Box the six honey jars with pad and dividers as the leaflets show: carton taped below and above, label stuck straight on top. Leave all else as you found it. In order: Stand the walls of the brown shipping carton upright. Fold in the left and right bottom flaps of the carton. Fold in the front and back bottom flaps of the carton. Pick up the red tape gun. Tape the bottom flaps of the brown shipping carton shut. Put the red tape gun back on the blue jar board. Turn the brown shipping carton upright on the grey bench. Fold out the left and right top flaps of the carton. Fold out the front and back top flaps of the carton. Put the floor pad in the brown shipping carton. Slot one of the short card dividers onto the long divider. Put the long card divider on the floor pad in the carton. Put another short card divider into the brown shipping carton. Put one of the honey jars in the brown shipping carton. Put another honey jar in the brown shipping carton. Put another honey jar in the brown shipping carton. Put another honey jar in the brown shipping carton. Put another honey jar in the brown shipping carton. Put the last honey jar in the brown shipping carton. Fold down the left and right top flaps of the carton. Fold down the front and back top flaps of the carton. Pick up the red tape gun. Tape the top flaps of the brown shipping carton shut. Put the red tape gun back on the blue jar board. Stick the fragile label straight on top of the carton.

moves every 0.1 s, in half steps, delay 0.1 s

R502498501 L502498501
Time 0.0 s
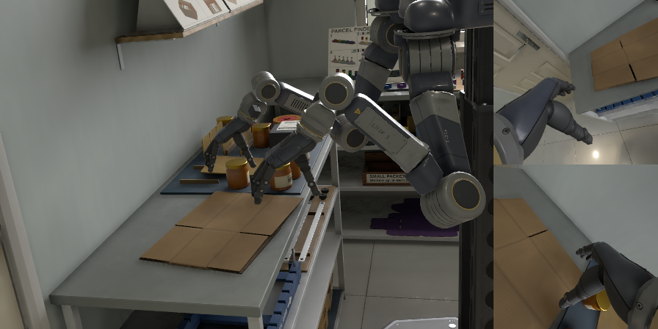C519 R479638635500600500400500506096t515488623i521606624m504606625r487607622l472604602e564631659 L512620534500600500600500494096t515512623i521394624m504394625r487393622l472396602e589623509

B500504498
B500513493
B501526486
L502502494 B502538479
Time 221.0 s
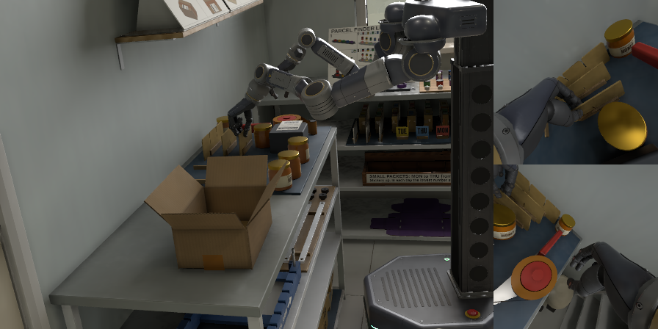C519 R523634815500600500401500513023t515528624i524565625m507566625r490540566l478539560e608634819 L484650752500600500596500474000t515462624i523449626m507449625r490460560l479460555e548609675

Lr500499498l500499498
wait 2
Lr500499498l500499498
hold
L504498498
Lr499498499
hold
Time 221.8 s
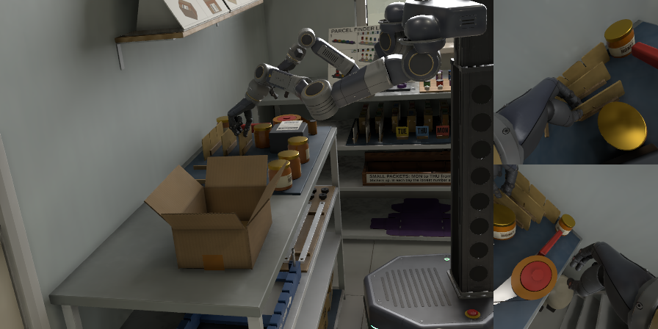C519 R523635815500600500401500513023t515528624i524565625m507566625r490540566l478539560e608634819 L484650752500600500596500474000t515462624i523449626m507449625r490458556l478458551e548609675

hold
L504480498
L504458498
L502436497
L502424497
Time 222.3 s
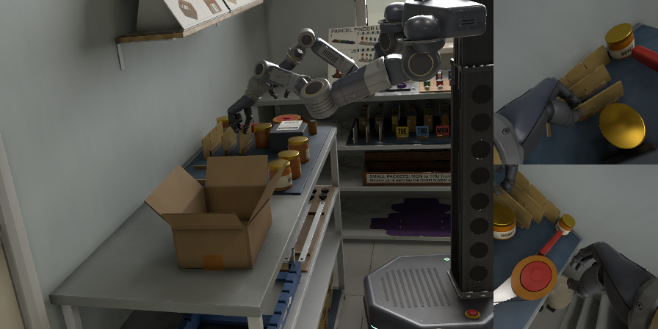C519 R523635815500600500401500513023t515528624i524565625m507566625r490540566l478539560e608634819 L485646752500600500596500474000t515462624i523449626m507449625r490457555l478458550e547607675

L501404498
R497498498t500499500i500501500m500501500 L502396489501502498500e488444504
R474500485500502500500 L509430448499518497500e487478448
R451500469 L516470402500536500500e491522397
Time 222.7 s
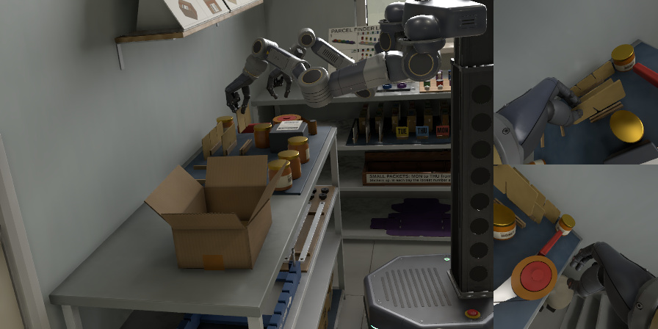C519 R523634815500600500401500513023t515528624i524566625m507566625r490540566l478539560e607633819 L485627751500600500596500473000t515462624i523449626m507449625r490457555l478458550e545598676

R441500459500504500500 L518490379500544500500e503538376
R439500461502504501500 L519492377501544498500e513534385
R442502465502504501500 L521490381501544498500e522532397
R440500467499504502500i500501500m500501500 L520490383500546500500e527526407
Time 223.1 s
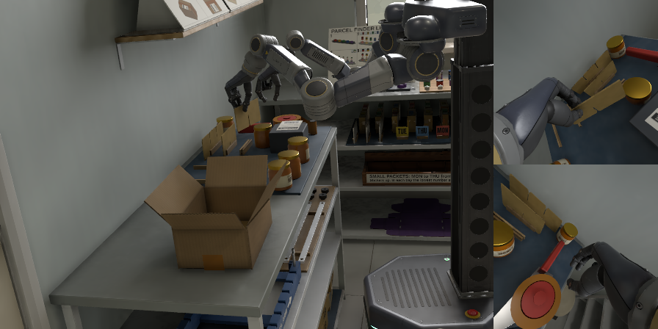C519 R510635808500600500401500515025t515527624i524566625m507567625r490540566l478539560e598630817 L488622728500600500584500446000t515462624i523449626m507449625r490457555l478458550e545603651

R442500465500504500500 L520492383498546499500
R440502464502504501500t500499500 L519492380499544497500
R440502464501504503500 L519490380501544498500
R440500464501504503500 L518490381501544498500
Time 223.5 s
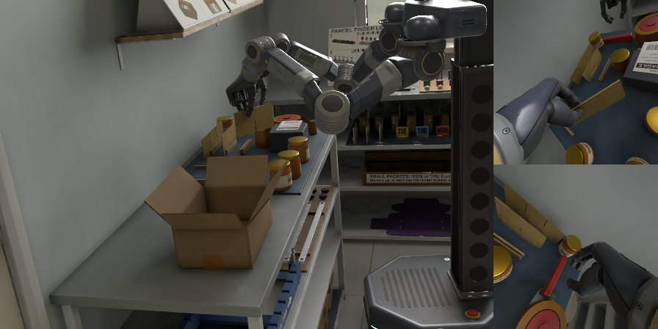C519 R497636801501600500402501518026t515527624i524567625m507567625r490540566l478539560e587625814 L492620702500600500561500421000t515462624i523449626m507449625r490457555l478458550e551608632

R442500465502504501500 L520492383500544500500e525494449
R442502465500504500500i500501500m500501500 L520492383500544500500
R442502465 L519490380499544497500
R440500467501504503500t501499500 L520490383499546497500
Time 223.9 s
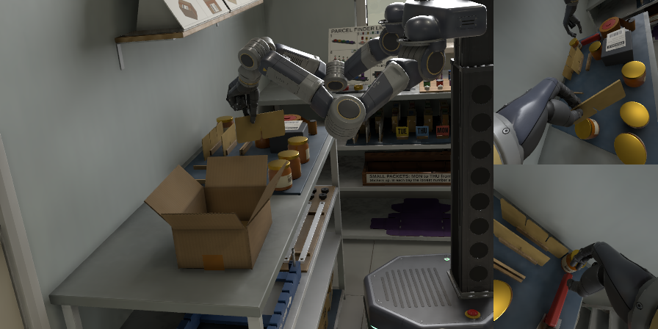C519 R483636793501600500402501521027t514526624i524568625m507568625r490540566l478539560e576620808 L495618676499600500532500405000t515462624i523449626m507449625r490457555l478458550e558609621

R440500467501504503500 L519490384500546500500e509460470
R442502465499504502500 L519490384500544500500e515436457
R442502465 L520490383498544499500e517418458
R447500468502504501500 L520490390500540500500e513418470
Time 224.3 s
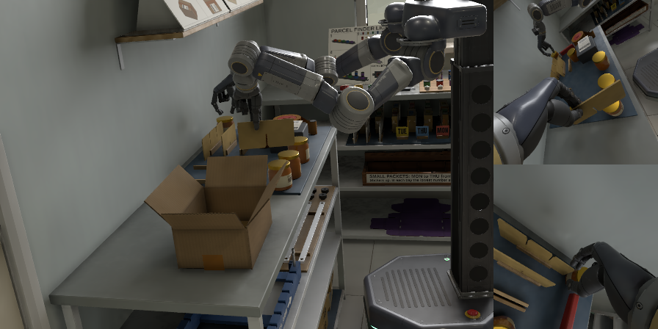C519 R469637785501600500403501524028t515525624i524568625m507568625r490540566l478539560e566613799 L499616651500600500498500400000t515462624i523449626m507449625r490457555l478458550e561600612

R468498483 L514492434500524500500e500448490
R491498496 L506496480e493482503
R502500504 Le494496505
R503500502499500502500
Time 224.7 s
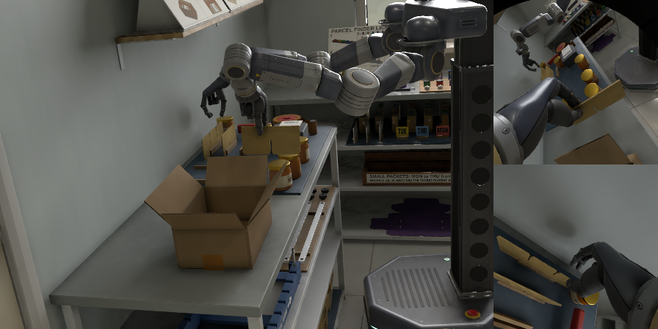C519 R461637781501600501403500526028t515525624i524568625m507568625r490540566l478539560e560607793 L501615635500600501479501402000t515462624i523449626m507449625r490457555l478458550e563589608

R503504502
R500522500
R498540499499500502500 L502500501
R500542500
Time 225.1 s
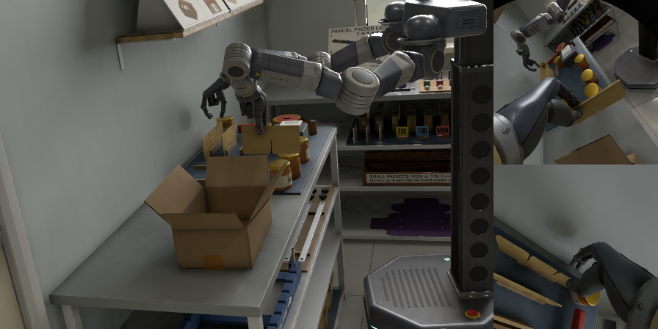C519 R461640781500600500403500526028t515525624i524568625m507568625r490540566l478539560e561608792 L501614635500600500479500402000t515462624i523449626m507449625r490457555l478458550e563589608

R502536501
R502530501
R503526499 Li498510496
R503514499
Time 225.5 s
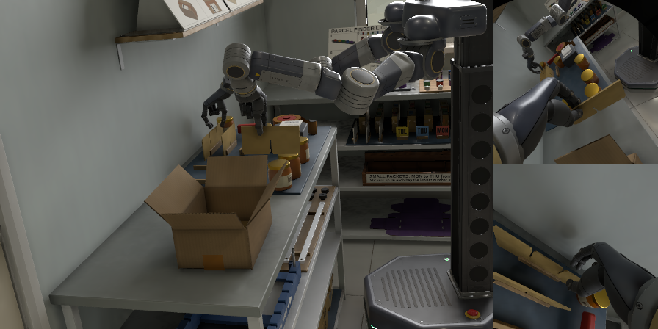C519 R460648781500600500403500526028t515525624i524568625m507568625r490540566l478539560e562612792 L501615635500600500479500402000t515462624i523449626m507449625r490457555l478458550e563589608

hold
R503500502
Rt500504500i500496500m500496500
Ri500495500
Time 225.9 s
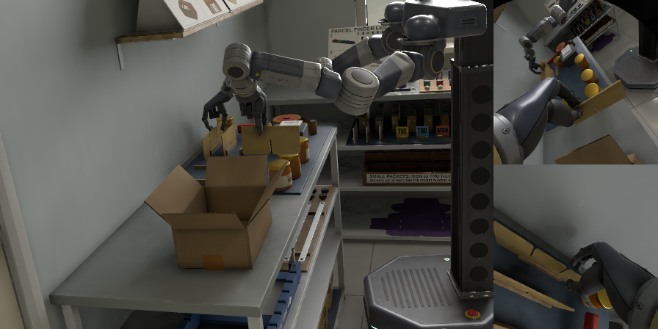C519 R460650781499600500403500526028t515525624i524568625m507568625r490540566l478539560e562613791 L501615635500600500479500402000t515462624i524449626m507449625r490457555l478458550e563589608

Rt500504500i500495500m500495500
Rt500504500i499495500m500495500
Ri500495500m500495500
Rt500503500i500495500m500495500
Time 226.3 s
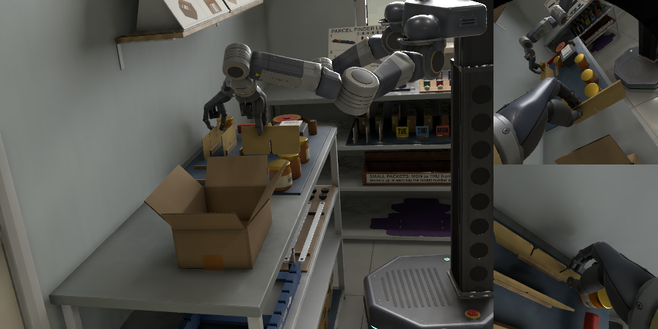C519 R460650781499600500403500526016t515531624i524561625m507562625r490540566l478539560e562613791 L501615635500600500479500402000t515462624i524449626m507449625r490457555l478458550e563589608

Rt500503500i500495500m500495500
Rt499504500i500495500m500495500
Rt499504500i500495500m500495500
Rt500504500i500494500m500495500
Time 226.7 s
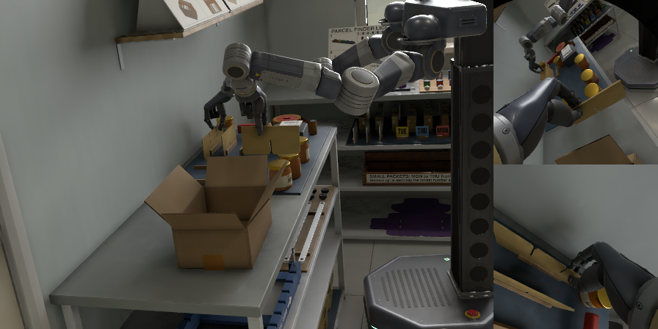C519 R460650781499600500403500526006t515535624i524555626m507555625r490540566l478539560e562613791 L501615635500600500479500402000t515462624i524449626m507449625r490457555l478458550e563589608

Rt500504500m500496500
Rt500501500i499498499m500499500
Rt501508497i498496498m499497498r500500499l501500499
Rt502516494i498493497m499494496r500500497l501500497
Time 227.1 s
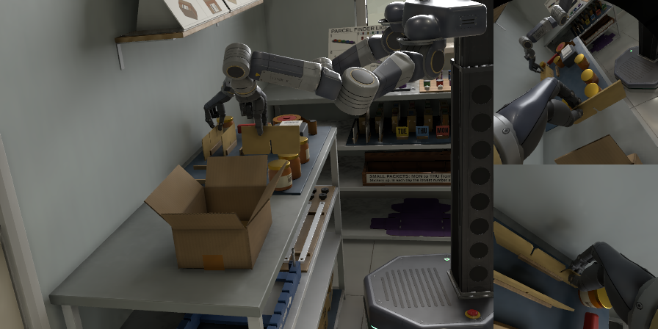C519 R460650781499600500403500526001t515536625i524552626m507552626r490540566l478539560e562613791 L501615635500600500479500402000t515462624i524449626m507449625r490457555l478458550e563589608

Rt503521492i497490496m499491495
Rr500500497l501500497
Ri497489495m499491495r500500497
Rt502519492r500500497l500500498
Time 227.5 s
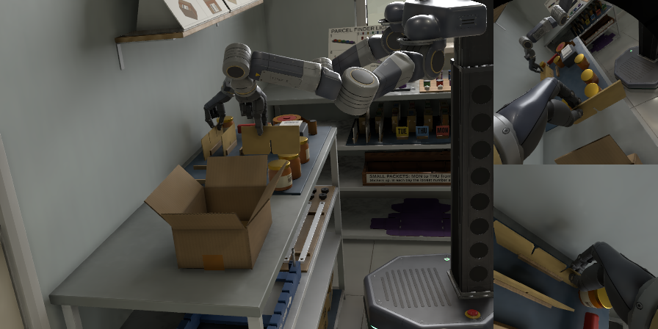C519 R460650781499600500403500526000t515539624i523552626m506552625r490540562l479539556e562613791 L501615635500600500479500402000t515462624i524449626m507449625r490457555l478458550e563589608

Rr500500497l500500498
hold
Rr500501497l500501498 Lt503479491i497509496
R503496499
R503480499
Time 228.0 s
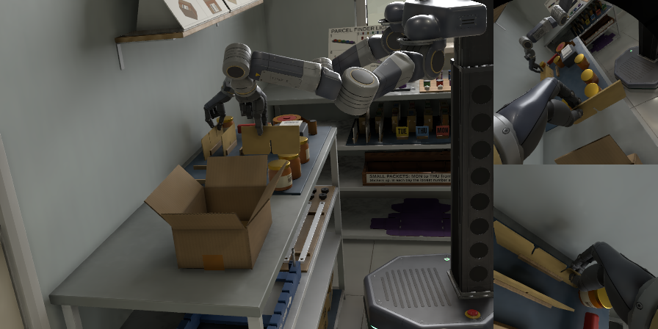C519 R460650781499600500403500526000t514539624i523551625m506552625r490540559l479540553e562613791 L501615635500600500479500402000t516462624i524449626m507449625r490457555l478458550e563589608

R503460499r499501499l500501498
R503440502e488468507
R503424502
R503404502i498489496r500501499
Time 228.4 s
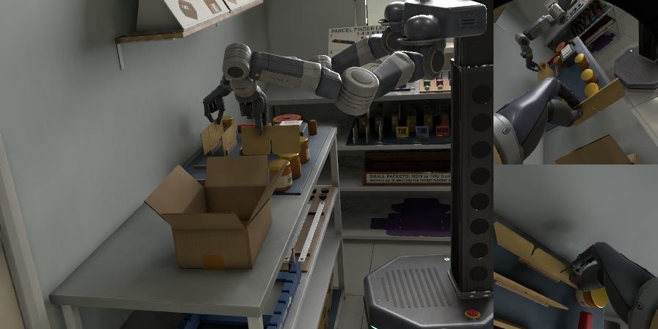C519 R460643781499600500403499526000t514539624i523551625m506551625r490541557l478541551e561610792 L501615635500600500479500402000t516461624i524448626m507449625r490457555l478458550e563589608

R507396493
R529428457
R552468417 Lt502480492i498510496
R563486400e501520491
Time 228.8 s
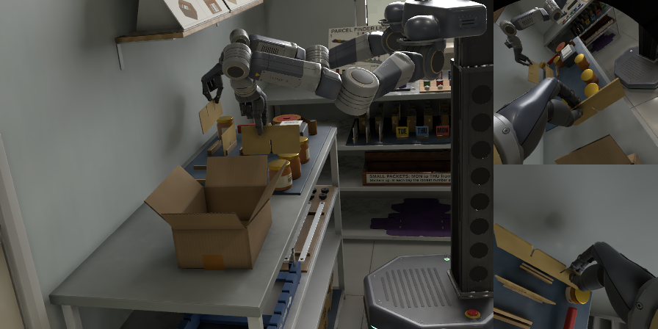C519 R463624777499600500403499526000t515539624i523551626m506551625r490542556l478541551e559602793 L501615635500600500479500402000t516461624i524448626m507449625r490457555l478458550e563589608

R563488398500498500500
R563490398
R564490399499498497500
R566488397
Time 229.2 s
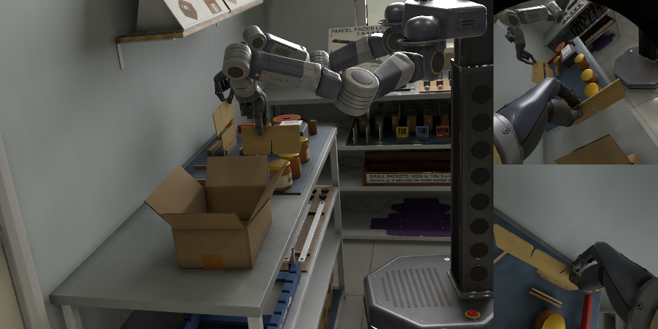C519 R476620754498600500403498525000t515539624i523551626m506551625r490542556l478541551e559606789 L501615635500600500479500402000t516461624i525449626m507449625r490457555l478458550e563589608

R563488398498498499500e488498458
R563488398t501519492r500501500l500501500e487492452
R563488398500498500500e487492445
R563488400501496498500
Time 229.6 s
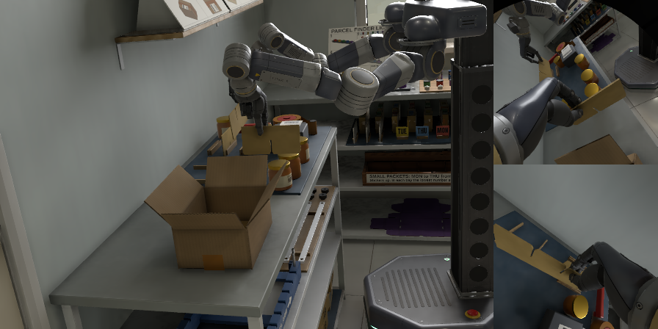C519 R489618731499600500403499524000t514539624i523551626m506551625r490542556l478542551e556606780 L501615635500600500479500402000t516461624i525449626m507449625r490457555l478458550e563589608

R563486400
R563486400
R559486407
R536492444498498499500
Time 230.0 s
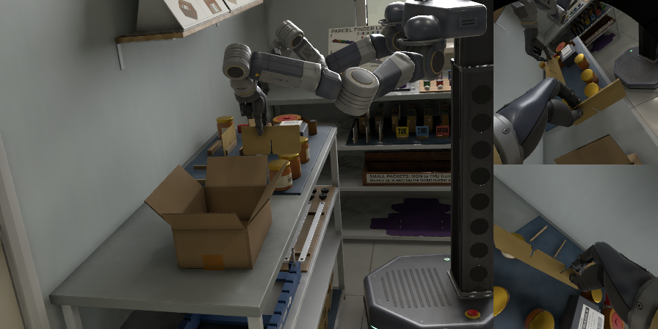C519 R503615708499600500403499522000t514539624i523551626m506552625r490543556l478542551e554604765 L501615635500600500479500402000t516461624i525449626m507449625r490457555l478458550e563589608

R513496485
hold
hold
hold
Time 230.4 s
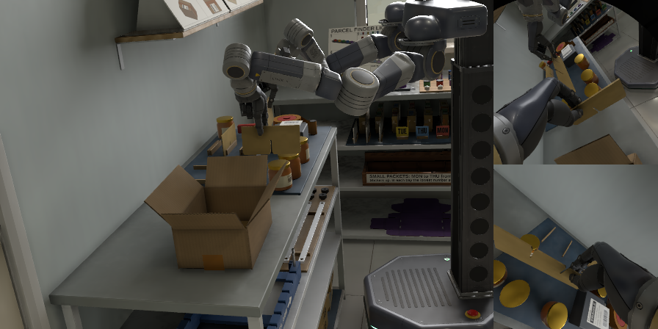C519 R507614701500600500402500522000t514539624i523551626m506552625r490543556l478542551e554603760 L501615635500600500479500402000t516461624i525449626m507449625r490457555l478458550e563589608

hold
R502494501e498490503 L504494501
R502482501e498478503 L503480502e498480503
R502466504e500466500 L503464502e495464504
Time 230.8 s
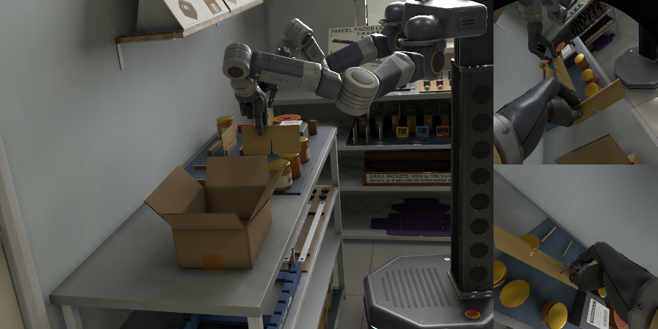C519 R507614701500600500402500521000t514539624i523551626m506552625r490543556l478542551e554603760 L501614635500600500479500402000t516461624i525449626m507449625r490457555l478458550e563589608

R503452502e500456500 L503452502e495454504
R503448502e499452497 L503448502e494452505
R502450501e499454497 L503448502e494452505
R502456501e500458500 L503456502e495456504
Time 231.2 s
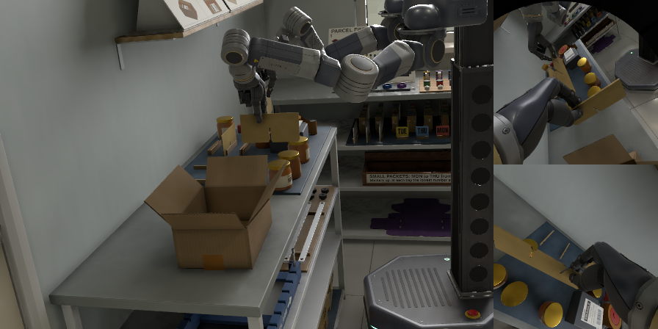C519 R507604701500600500402500521000t514539624i523551626m506552625r490543556l478542551e553593760 L501605635500600500479500402000t516461624i525449626m507449625r490457555l478458550e563579608

R503464502e502464501 L502466501e498460503
R502478504e502476504 L502478501e499472502
L503492502
R502500501
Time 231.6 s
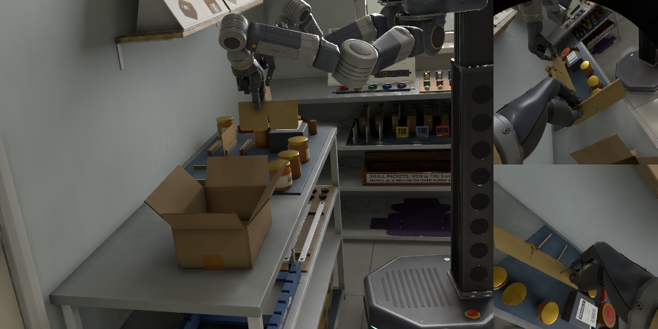C519 R507597701500600500402500521000t514539624i523551626m506552625r490543556l478542551e554585760 L501597635500600500479500402000t516461624i525449626m507449625r490457555l478458550e563571608

hold
hold
hold
B500502500
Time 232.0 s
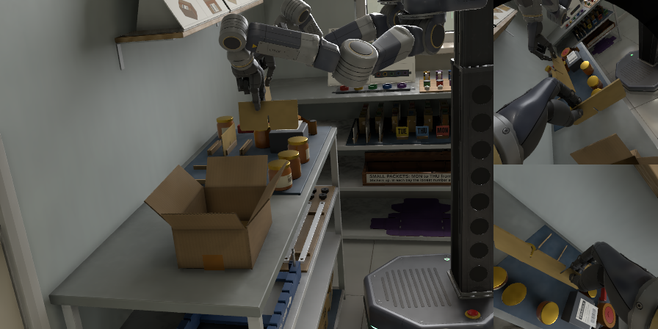C519 R507597701500600500402500521000t514539624i523551626m506552625r490543556l478542551e554586760 L501597635500600500479500402000t516461624i525449626m507449625r490457555l478458550e563571608

B501507500
B503514500
B504522500
R501500496502500501500 B505530500
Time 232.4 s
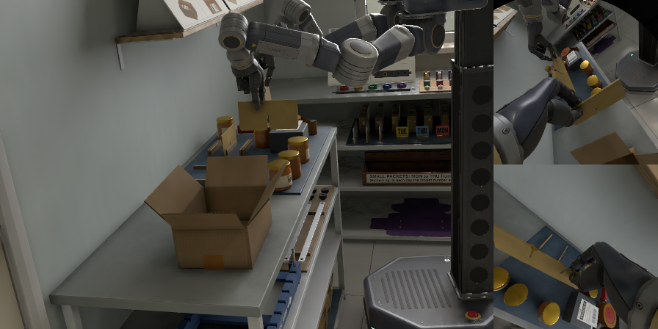C519 R507597699500600499402500521000t514539624i523551626m506552625r490543556l478542551e553585757 L501597633500600500479500402000t516461624i525449626m507449625r490457555l478458550e562571605

B507536499
B508542499
B509547500
B509552500
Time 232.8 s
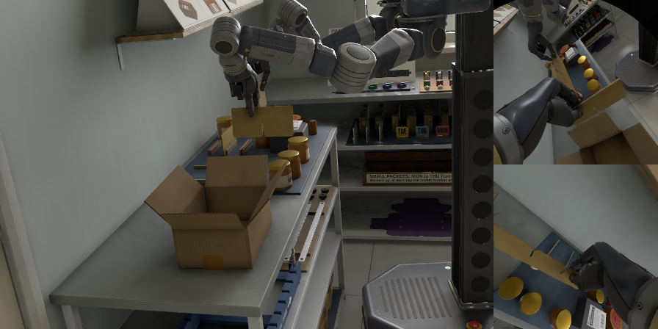C519 R502597683499600500402499522000t514539624i523551626m506552625r490543556l478542551e549585742 L496597617500600500479500402000t516461624i525449626m507449625r490457555l478458550e558571590

B510556499
B511559499
B511560500
B511561500
